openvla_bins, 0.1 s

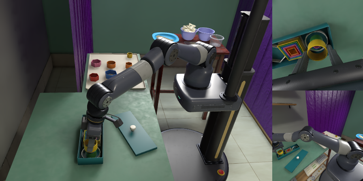R -174 200 906, -24 81 53, 10 56 -82, 49. Base. Camera 754, 6 -83 -56

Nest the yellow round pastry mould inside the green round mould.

128 128 128 128 128 128 92 128 128 128
